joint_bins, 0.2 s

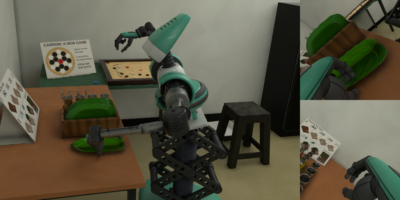R joints 26 66 61 139 91 -98 25, 366 -330 355, 46 7 -89, 87 16 46, 18, tips 15 30 125, 24 63 125, 6 63 125, -10 41 66, -22 39 60. L joints 111 90 -109 102 141 -66 -90, 437 322 20, 3 -25 -97, -12 96 -25, 26, tips 15 -26 124, 24 -67 125, 6 -67 125, -10 -40 66, -22 -39 60. Torso joints 131. Base. Camera 296 1703 816, -6 -93 -36, -100 5 4

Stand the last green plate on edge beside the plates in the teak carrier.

128 128 128 128 128 128 128 48 128 128 128 128 128 128 128 128 128 128 128 128 128 128 128 128 128 128 128 128 128 128 48 128 127 128 128 130 128 128 130 128 128 128 128 128 128 128 128 128 128 128
